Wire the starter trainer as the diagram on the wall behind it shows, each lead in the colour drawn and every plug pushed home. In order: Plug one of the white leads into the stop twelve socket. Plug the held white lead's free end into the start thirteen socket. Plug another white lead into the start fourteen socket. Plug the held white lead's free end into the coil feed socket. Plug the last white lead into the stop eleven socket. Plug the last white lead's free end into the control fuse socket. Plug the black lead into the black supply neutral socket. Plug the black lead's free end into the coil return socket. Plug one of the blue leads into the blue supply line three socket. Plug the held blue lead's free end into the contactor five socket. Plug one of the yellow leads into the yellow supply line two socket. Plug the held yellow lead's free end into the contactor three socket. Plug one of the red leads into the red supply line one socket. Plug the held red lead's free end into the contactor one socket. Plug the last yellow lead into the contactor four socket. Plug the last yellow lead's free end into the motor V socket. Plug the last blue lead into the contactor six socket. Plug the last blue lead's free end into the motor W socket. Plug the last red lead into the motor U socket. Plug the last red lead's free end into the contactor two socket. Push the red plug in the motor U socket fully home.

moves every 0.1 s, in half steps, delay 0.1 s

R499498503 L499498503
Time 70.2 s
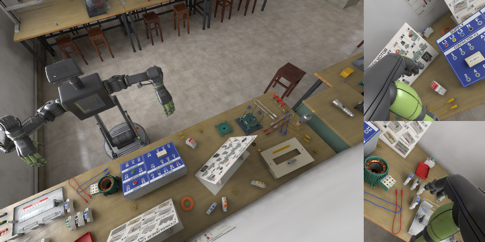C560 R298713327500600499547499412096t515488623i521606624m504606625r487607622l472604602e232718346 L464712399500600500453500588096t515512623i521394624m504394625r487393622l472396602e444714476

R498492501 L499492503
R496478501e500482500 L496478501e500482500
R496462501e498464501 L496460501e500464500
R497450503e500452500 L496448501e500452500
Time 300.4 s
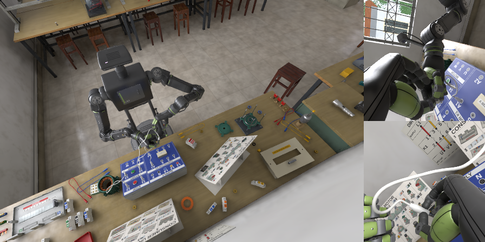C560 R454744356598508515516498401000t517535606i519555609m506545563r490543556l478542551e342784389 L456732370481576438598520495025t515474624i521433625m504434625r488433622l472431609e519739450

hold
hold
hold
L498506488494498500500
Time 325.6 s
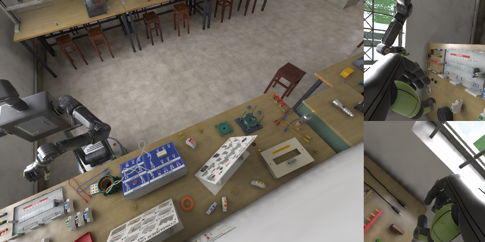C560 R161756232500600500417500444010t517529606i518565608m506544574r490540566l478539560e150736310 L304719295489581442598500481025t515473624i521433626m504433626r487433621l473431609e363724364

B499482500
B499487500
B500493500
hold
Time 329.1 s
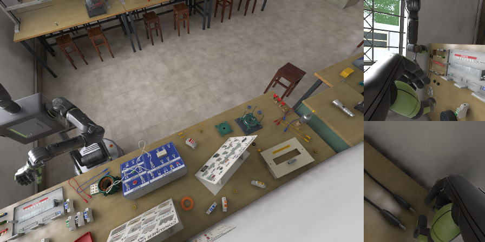C560 R140810232500600500414500449010t517529606i518565608m506544574r490540566l478539560e142750319 L297719292488581442598500481025t515473624i521433626m504433626r487433621l473431609e358724362

R502526499
R508514486
R511506479
R512506476
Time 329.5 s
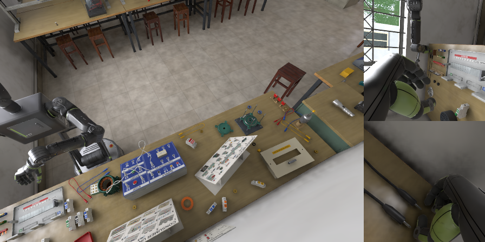C560 R140813230500600500414500449009t517529606i518564607m506544574r490540566l478539560e145753317 L298719292488581442598500481025t515473624i521433626m504433626r487433621l473431609e358724362

R513506474i499501502
R515508471
R513508478500498500500t501500501
R509508490
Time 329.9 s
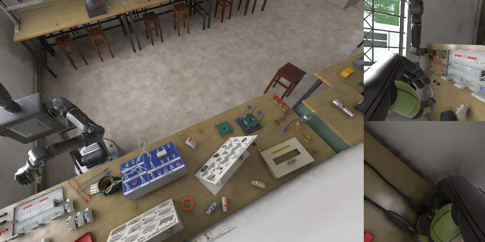C560 R143813224500600500414500448009t517530606i518563607m506544574r490540566l478539560e151754312 L297719292488581442598500481025t515473624i521433626m504433626r487433621l473431609e358724361

Ri499502502
hold
Ri499503503
Rt501504501i500497502
Ri500496501
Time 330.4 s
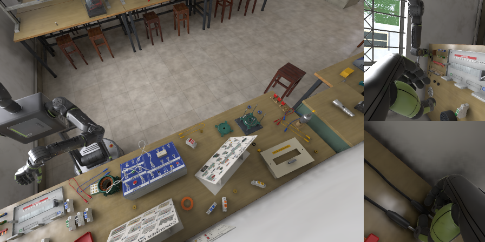C560 R143813224500600499414499448008t517530606i518563607m506544574r490540566l478539560e151754312 L297719292488581442598500481025t515473624i521433626m504433626r487433621l473431609e358724361

Rt500504500
Rt500503500i500495500
hold
Rt500498500i500496501
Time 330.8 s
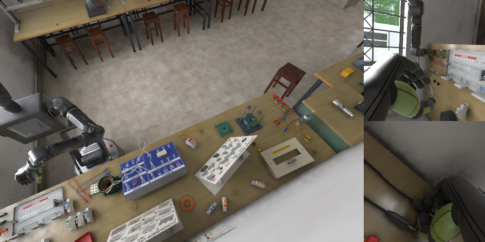C560 R143813223500600499414499448002t517534606i518559607m506544574r490540566l478539560e151754312 L297719292488581442598500481025t515473624i521433626m504433626r487433621l473431609e358724361

R504508505t501498500i500500501
Rt501501499i500498499m500500499r500500499l501500499
Rt501505498i501497499m500500497r500500497l501500497
Ri501496498
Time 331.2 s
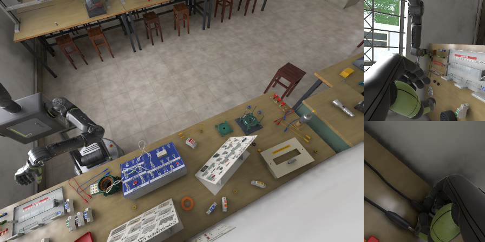C560 R143813223500600499415499448002t518534605i519558606m506544573r490540565l479539559e151754312 L297719292488581442598500481025t515473624i521433626m504433626r487433621l473431609e358724361

Rt501505498i501495499m500500497r500500497l501500497
Rt500504499m500500497r500500497l501500497
Rm500500497
Rm500500497r500500497l500500498
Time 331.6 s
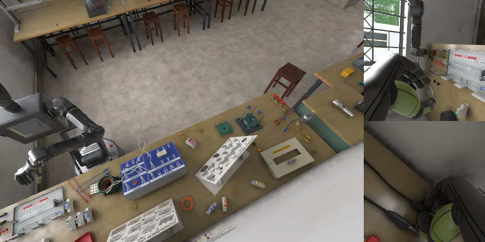C560 R143814223500600499415499448000t518536605i519557606m506544569r490540561l479539555e151754312 L297719292488581442598500481025t515473624i521433626m504433626r487433621l473431609e358724361

Rm500500497r500500497l500500498
R504496505t501507497i501493498m500500497l500500498
R503476503t501509496i501491497m500500497r500501498l500501498
R503444501500500500500i501491496
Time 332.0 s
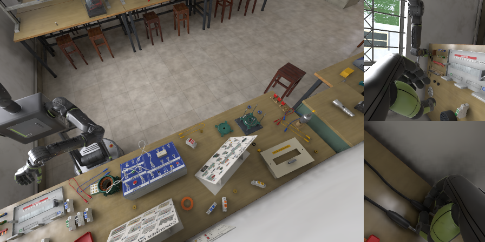C560 R143813223500600500415500448000t518536605i519557607m506544566r491540558l479540553e151753312 L297719292489581442598500481025t515473624i521433626m504433626r487433621l473431609e358724362

R503414503497500499500t501510495i502490495m500501498l500501499
R504392505r499501499l500501499
R505376507499500496500e473454495
R507366506500498494500
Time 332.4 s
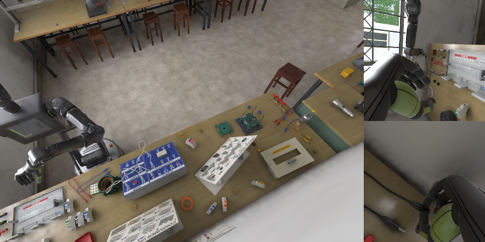C560 R144794223501600498414500448000t517536605i520556607m506545563r490541557l478541552e145746312 L297719292489581442598500481025t515473624i521433626m504433626r487433621l473431609e358724362

R507364506499498492500r500502499l500501499
R508360505498498488500
R507360508499496485500
R507360508498496484500
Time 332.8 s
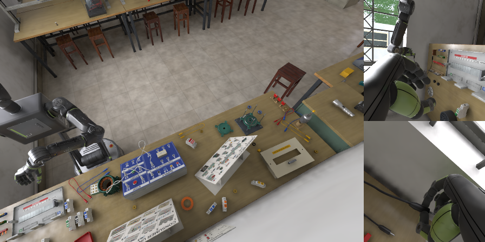C560 R145766224508600497415505447000t517536605i520556607m506545563r490543556l478542551e142736309 L297719292489581442598500481025t515473624i521433626m504433626r487433621l473431609e358724362

R507360508497496480500
R507360508495494476500
R505362509494492472500
R508364510492490469500
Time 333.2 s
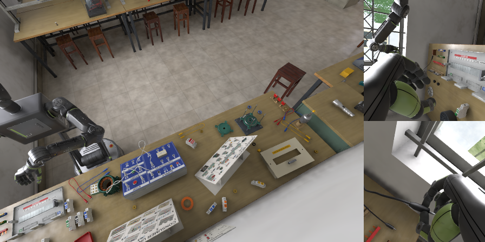C560 R147736225524597495419517444000t517536605i520556607m506545563r490543556l478542551e146726303 L297719292489581442598500481025t515473624i521433626m504433626r487433621l473431609e358724362

R511364511491488465500
R519366512490486461500t503510496e525420476 Le500500500
R530370517487484460500e513416489
R542376520484480459500e501424504
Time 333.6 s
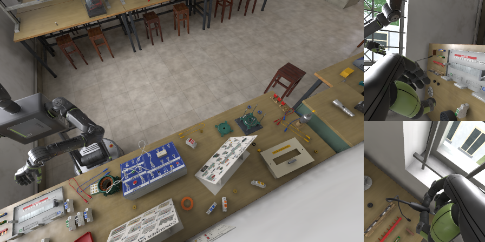C560 R152707226550586493432534435000t517536605i520556607m506545563r490543556l478542551e151710298 L297719292489581442598500481025t515473624i521433626m504433626r487433621l473431609e358723362

R555384526484478457500e502438506
R570396531482478458500e503464503
R586406534479478461500e498488505
R598420538476482466500e483506511
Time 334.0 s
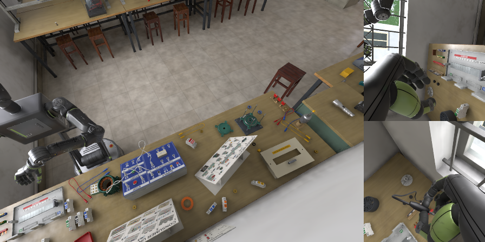C560 R166683231574566494455542421000t518536606i520556607m506545563r490543556l478542551e151701299 L297719292489581442598500481025t515473624i521433626m504433626r487433621l473431609e358724362

R608434542479484472500e479512512
R618446545478484476500e489520504
R622456546480488480500
R627464546480490482500
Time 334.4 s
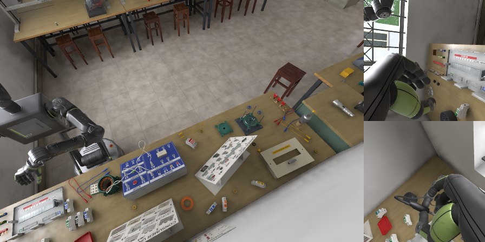C560 R189670239586550493473535411000t518536606i520556607m506545563r490543556l478542551e148705300 L297719292489581442598500481025t515473624i521433626m504433626r487433621l473431609e358724362

R629468547480492486500
R629472547481494488500
R629476547481494488500
R629478547483496489500
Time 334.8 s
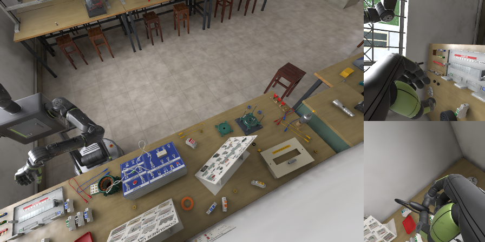C560 R217663249591540491480524405000t518536606i520556607m506545563r490543556l478542551e155708296 L297719292488581442598500481025t515473624i521433626m504433626r487433621l473431609e358724362

R630482549484498491500
R632484548484498491500
R630486549485498493500e565486473
R630488549485500495500
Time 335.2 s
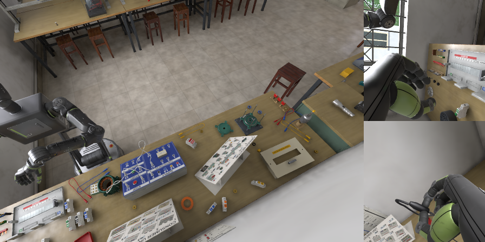C560 R245659258594532488483514402000t518536606i520556607m506545563r490543556l478542551e168706289 L297719292489581442598500481025t515473624i521433626m504433626r487433621l473431609e358723362

R629488547485502493500
R629488547485500493500
R630488549485500493500
R600490539488500496500
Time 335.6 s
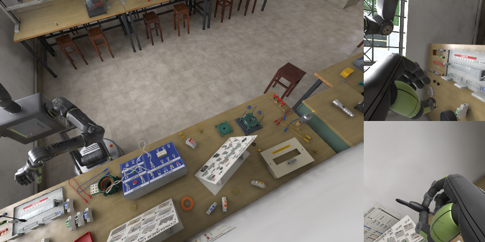C560 R272657268595527484483503402000t518536606i520556607m506545563r490543556l478542551e188702285 L297719292489581442598500481025t515473624i521433626m504433626r487433621l473431609e358723362

R548494520
hold
Rt503510496i500490494
hold
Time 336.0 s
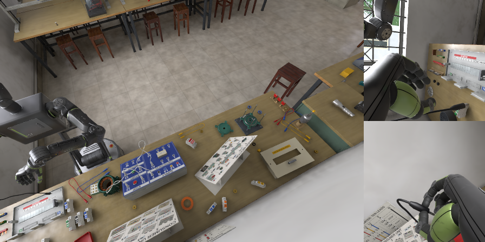C560 R282656272595525483483500402000t518536606i520556607m506545563r490543556l478542551e193700285 L298719292488581442598500481025t515473624i521433626m504433626r487433621l473431609e358723362

hold
hold
R501500502
R499500503
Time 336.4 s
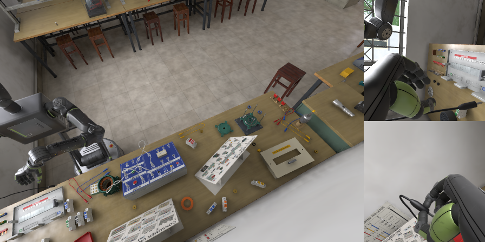C560 R282656271595525483483500401000t519536606i519556607m506545563r490543556l478542551e193701285 L298719292488581442598500481025t515473624i521433626m504433626r487433621l473431609e358723362

hold
hold
hold
hold
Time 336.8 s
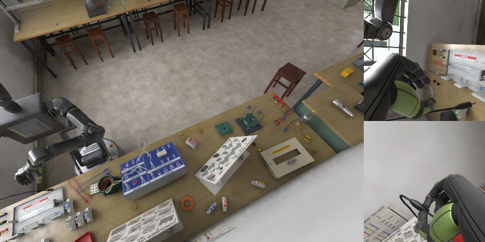C560 R282656271595525483483500401000t519536606i519556607m506545563r490543556l478542551e193701285 L298719292488581442598500481025t515473624i521433626m504433626r487433621l473431609e358723362

hold
hold
B500501500
B500505500
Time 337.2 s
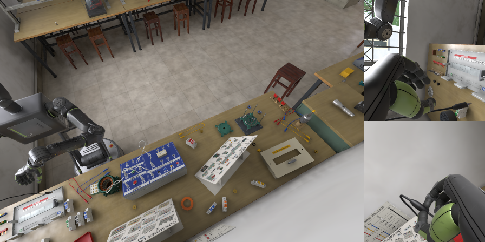C560 R282656271595525483483500401000t519536606i519556607m506545563r490543556l478542551e193701285 L298719292488581442598500481025t515473624i521433626m504433626r487433621l473431609e358723362

B500511500
B501517500
B501522500
B501527500
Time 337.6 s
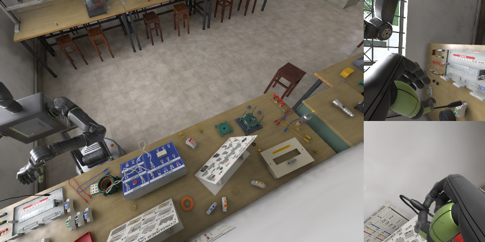C560 R285656273596524483483500401000t519536606i519556607m506545563r490543556l478542551e197701287 L300719294489581442598500481025t515473624i521433626m504433626r487433621l473431609e362723363

B501532500
B502537500
B502541500
B501545500
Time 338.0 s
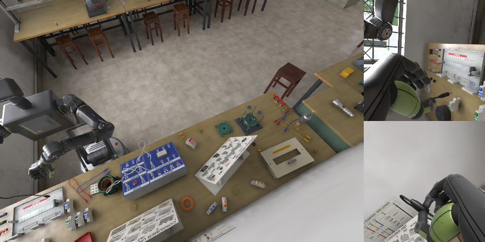C560 R300656279595525483483500401000t519536606i519556607m506545563r490543556l478542551e214701294 L315719300489581442598500481025t515473624i521433626m504433626r487433621l473431609e378723370

B501549500
B502553500
B503557500
B502560500
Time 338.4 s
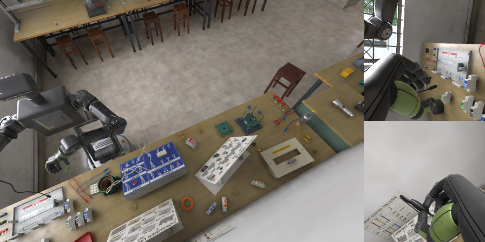C560 R320656287595525483483500401000t519536606i519556607m506545563r490543556l478542551e234701302 L335719308489581442598500481025t515473624i521433626m504433626r487433621l473431609e399723379

B502562499
B502564499
B503567500
Rt500510495 B503568500
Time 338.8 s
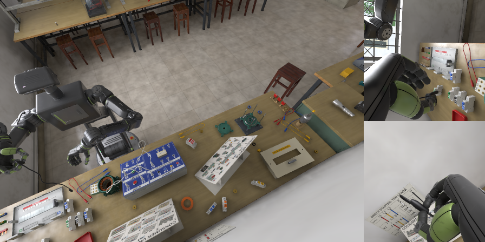C560 R345656298595525483483500402000t519536606i519556607m506545563r490543556l478542551e260701313 L360719318488581442598500481025t515473624i521433626m504433626r487433621l473431609e424723389

B503569500
B502569500
B502569500
B503569500
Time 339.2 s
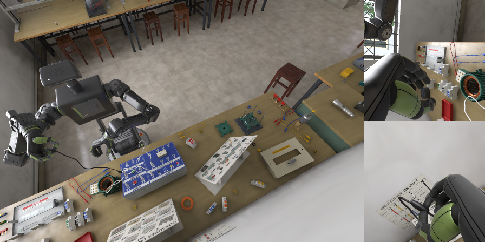C560 R373656309595525483483500402000t518536606i519556607m506545563r490543556l478542551e287701325 L388719330488581442598500481025t515473624i521433626m504433626r487433621l473431609e452723401

B503569500
B502568500
B502566499
B503563499
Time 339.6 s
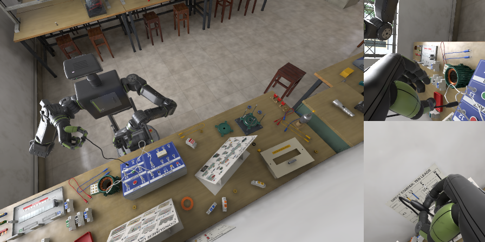C560 R400656320595525483483500402000t518536606i519556607m506545563r490543556l478542551e314701336 L415719341488581442598500481025t515473624i521433626m504433626r487433621l473431609e479723412

B503561500
B502558500
B502555500
B502552500
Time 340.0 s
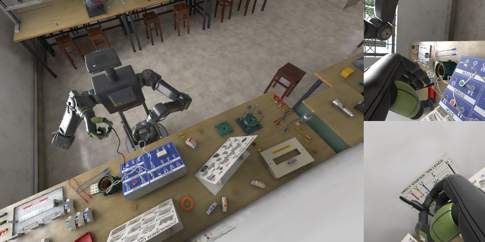C560 R424656330595525483482500402000t518536606i519556607m506545563r490543556l478542551e337701345 L439719351488581442598500480025t515473624i521433626m504433626r487433621l473431609e502723421

B502548500
B501544500
B501540500
B501535500
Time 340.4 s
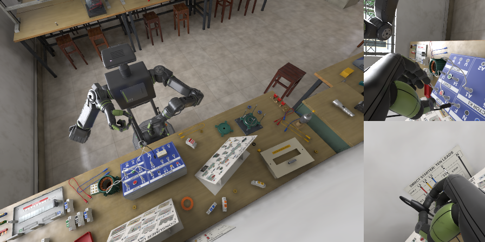C560 R443656338595525483482500402000t518536606i519556607m506545563r490543556l478542551e355701353 L458719359488581442598500480025t515473624i521433626m504433626r487433621l473431609e520723429

B501530500
B501525500
B501519499
B501514500
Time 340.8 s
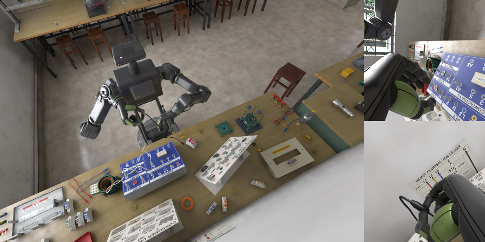C560 R454656343595525483482500402000t518536606i519556607m506545563r490543556l478542551e365701357 L469719364488581442598500480025t515473624i521433626m504433626r487433621l473431609e530723433

B500509500
hold
hold
hold
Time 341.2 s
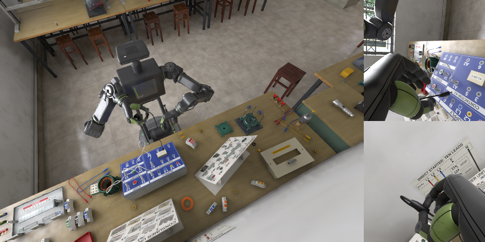C560 R457656344595525483482500402000t518536606i519556607m506545563r490543556l478542551e367701358 L472719365488581442598500480025t515473624i521433626m504433626r487433621l473431609e532723434

hold
hold
hold
hold
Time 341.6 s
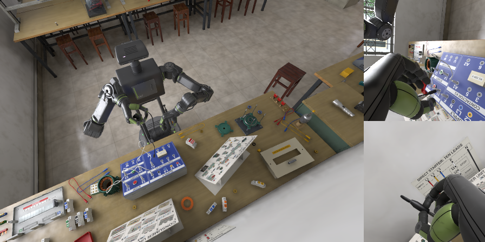C560 R456656344595525483482500402000t518536606i519556607m506545563r490543556l478542551e367701358 L472719365488581442598500480025t515473624i521433626m504433626r487433621l473431609e532723434

hold
hold
hold
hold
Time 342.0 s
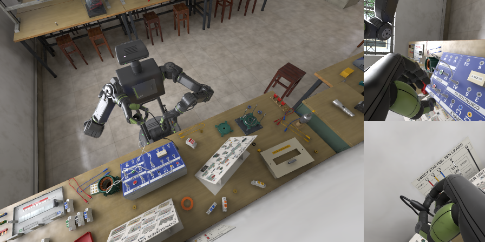C560 R456656344595525483482500402000t518536606i519556607m506545563r490543556l478542551e367701358 L472719365488581442598500480025t515473624i521433626m504433626r487433621l473431609e532723434

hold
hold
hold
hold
